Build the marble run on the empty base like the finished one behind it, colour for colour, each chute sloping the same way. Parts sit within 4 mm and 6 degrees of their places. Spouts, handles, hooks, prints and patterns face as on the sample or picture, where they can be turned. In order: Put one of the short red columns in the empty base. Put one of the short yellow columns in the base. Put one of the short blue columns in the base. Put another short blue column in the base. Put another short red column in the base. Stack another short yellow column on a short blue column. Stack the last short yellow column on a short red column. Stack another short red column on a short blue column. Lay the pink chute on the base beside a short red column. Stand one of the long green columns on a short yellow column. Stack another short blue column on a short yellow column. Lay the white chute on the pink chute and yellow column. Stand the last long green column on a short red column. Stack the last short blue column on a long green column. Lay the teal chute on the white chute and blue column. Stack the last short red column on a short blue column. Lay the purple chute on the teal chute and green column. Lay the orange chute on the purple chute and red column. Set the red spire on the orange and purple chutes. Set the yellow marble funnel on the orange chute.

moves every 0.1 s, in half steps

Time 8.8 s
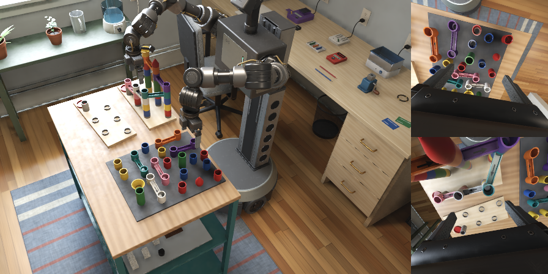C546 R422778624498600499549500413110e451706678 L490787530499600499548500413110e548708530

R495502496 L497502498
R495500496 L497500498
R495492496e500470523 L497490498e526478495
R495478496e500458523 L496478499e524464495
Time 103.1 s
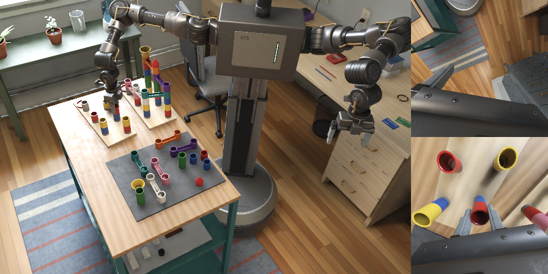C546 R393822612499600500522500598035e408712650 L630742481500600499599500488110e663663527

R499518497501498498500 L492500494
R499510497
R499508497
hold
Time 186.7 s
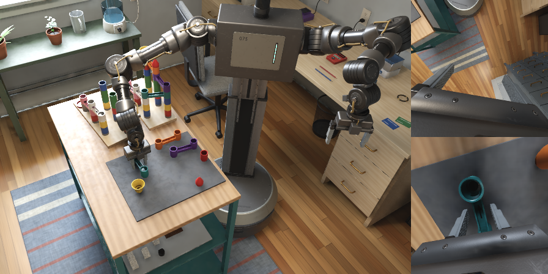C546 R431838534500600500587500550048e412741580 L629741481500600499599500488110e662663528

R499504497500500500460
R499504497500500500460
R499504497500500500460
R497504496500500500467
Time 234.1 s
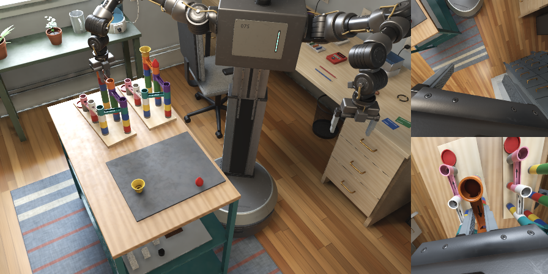C546 R385784623499600500580500560021e414678658 L629727481500600499599500488110e662649527

hold
hold
hold
hold
hold
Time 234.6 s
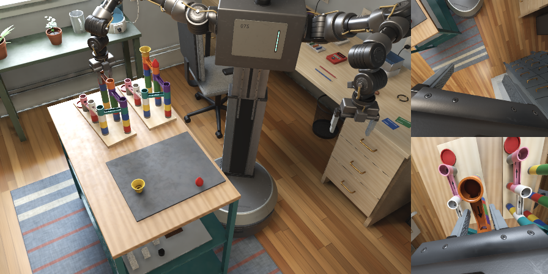C546 R385785623500600500580500561044e414679658 L629727481500600499599500488110e662649527

hold
hold
R499490497500500500506e517492527
R499470497
R501440494
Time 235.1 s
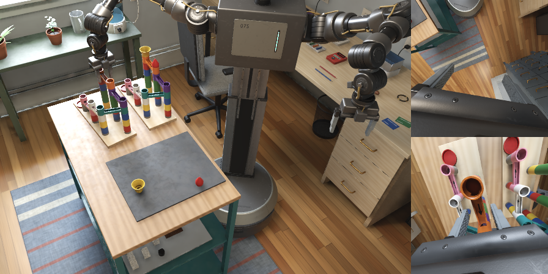C546 R385781623500600500580500561050e415678659 L628727481500600499599499488110e662649527

R506420489
R516416475
R527430458
R541460436
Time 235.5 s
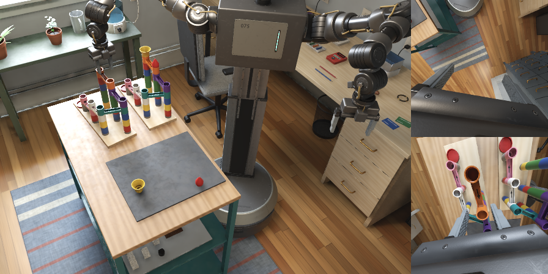C546 R389765618500600500580500561050e417670660 L629727481500600499599500488110e662649527

R550486420
R557516410e485520485
R563538409
R564552410
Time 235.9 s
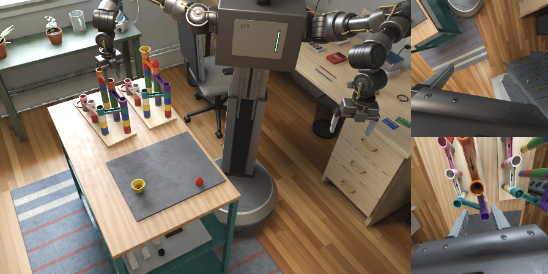C546 R400769601500600500580500561050e412675653 L629727481500600499599500488110e662649527

R565560412
R564562414
R565564417
R567562418
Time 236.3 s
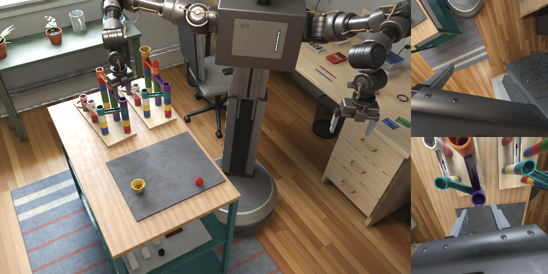C546 R414781585500600500580500561050e404686637 L629727481500600499599500488110e662649527

R567560418
R569554417
R574550417
R577542416
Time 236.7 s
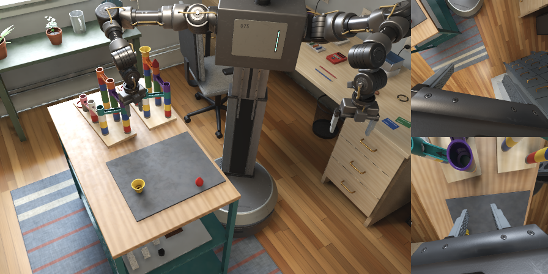C546 R428791569500600500580500561050e401702618 L628727481500600499599499488110e662649527

R582536415
R583528413e512544406
R585524414e518524399
R586520417e524508395
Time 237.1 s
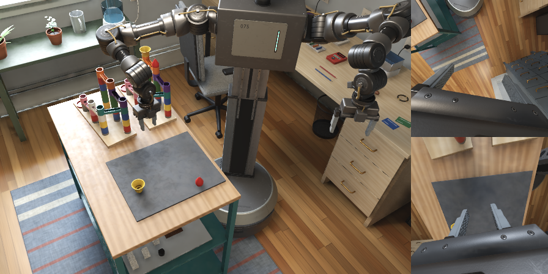C546 R445796553500600500580500561050e404714594 L628727481500600499599499488110e662649527

R589520418e532502394
R591522419e540494392
R590524421e545486395
R591530424e554480395
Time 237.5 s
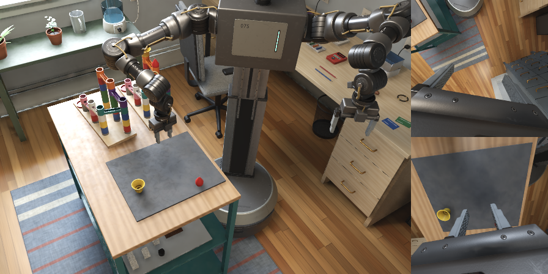C546 R463800537500600500580500561050e414714569 L629727481500600499599499488110e662649527

R590534426e564478398
R588542429e573480403
R587548431e574500417
R586554433e575522431
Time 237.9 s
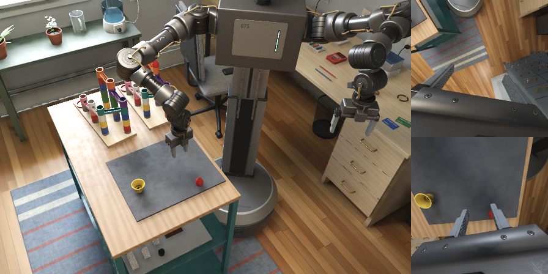C546 R481808524500600500580500561050e431712547 L629727481500600499599500488110e662649527

R586560437e576536443
R581564441e576538452
R576568448e573540462
R559564457
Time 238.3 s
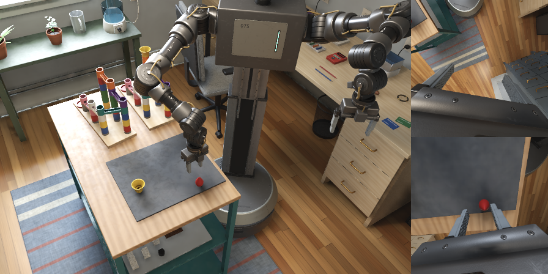C546 R496820513500600500580500561050e448721536 L629727481500600499599500488110e662649527

R540554472
R519540485
R506528492
R497518496
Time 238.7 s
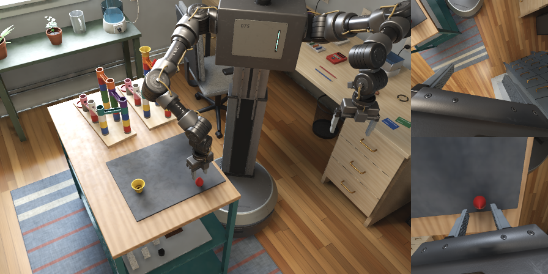C546 R500826511500600500579500561050e456727534 L629727481500600499599500488110e662649527

R497510496
hold
hold
hold
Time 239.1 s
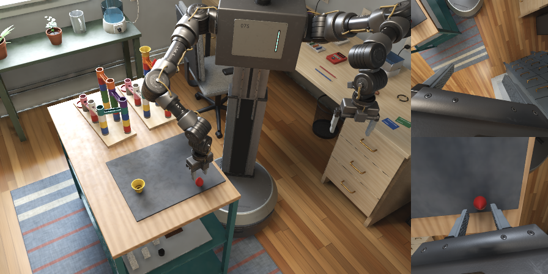C546 R500827511500600500579500561050e456727534 L629727481500600499599500488110e662649527

hold
hold
R500506496
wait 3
R501520498
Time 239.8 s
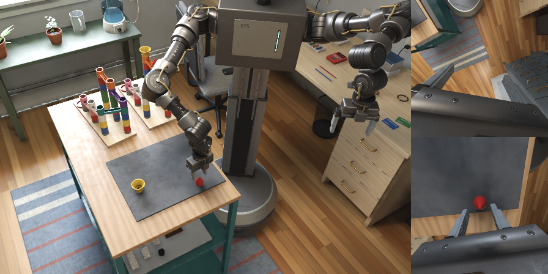C546 R500827510500600500579500561050e456727534 L629727481500600499599500488110e662649527

R501536498500502500500
R501550498
R500550496
R500544496
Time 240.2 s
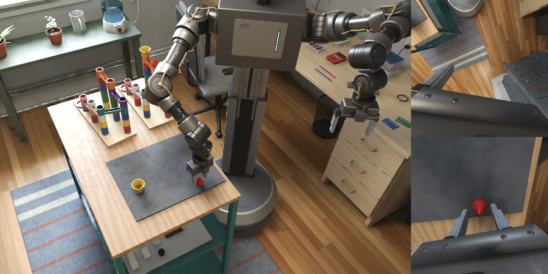C546 R501834511500600500580500560050e458732535 L629727481500600499599500488110e662649527

R499534497
R499520497
hold
hold
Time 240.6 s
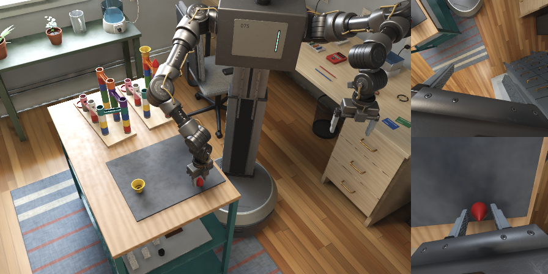C546 R501838511500600500580500560050e459735535 L629727481500600499599500488110e662649527

R499506497500500500460
R499506497500500500460
R499506497501500498460
R498504495501500498465
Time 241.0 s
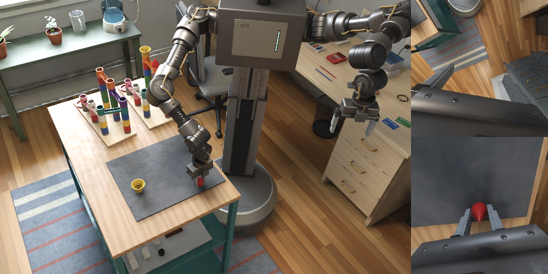C546 R500838511501600500580500560034e459735536 L629727481500600499599500488110e662649527

hold
R500504496
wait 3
R499492497
R496476503
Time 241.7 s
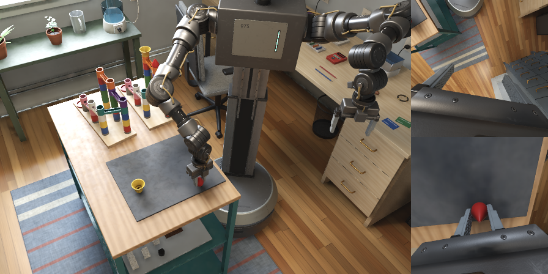C546 R501838511501600500580499560034e459735536 L629727481500600499599500488110e662649527

R484454517
R472440539
R455432558
R446432571502500501500
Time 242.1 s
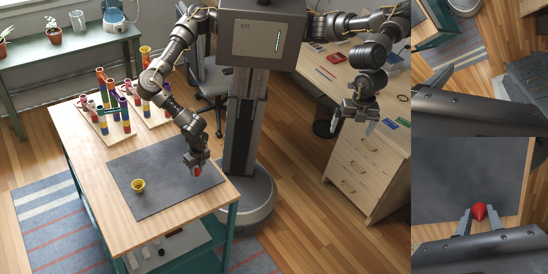C546 R496826518501600499580500560034e448728538 L629727481500600499599500488110e662649527

R441438577
R439442581
R434448580e414454563
R431452581e415452570
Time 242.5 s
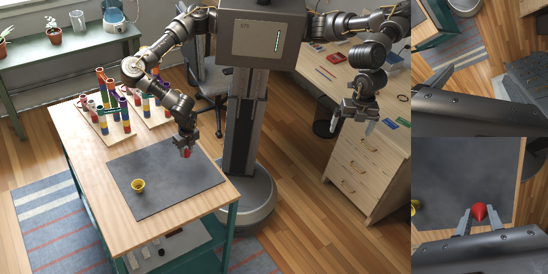C546 R484813534500600499580500560034e431720548 L629727481500600499599500488110e662649527

R428458584
R425462585
R423466584
R422468583
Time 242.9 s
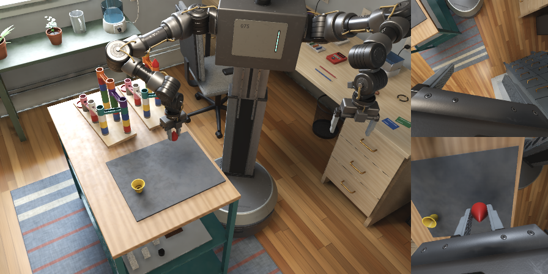C546 R469804551500600500580500560034e416712565 L629727481500600499599500488110e662649527

R420472582
R416474580
R415472577
R416470575
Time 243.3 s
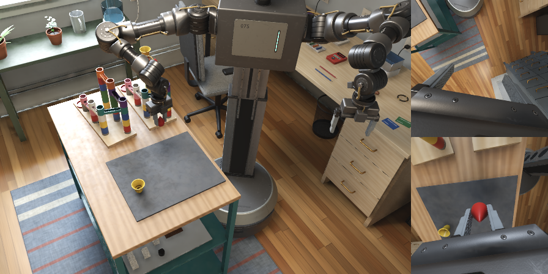C546 R453798567501600500580500560034e404707592 L629727481500600499599500488110e662649527

R416466573
R414462572
R416456568
R417452567
